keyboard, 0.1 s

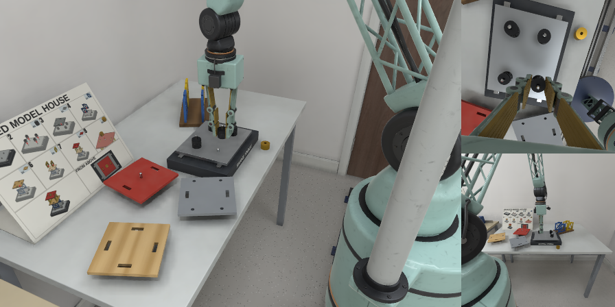R -23 587 1024, 2 100 1, 95 -1 -32, 31. Base. Camera 722, 0 55 83, 100 -1 0

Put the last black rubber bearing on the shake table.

> a3 f9 s3 q1 x31
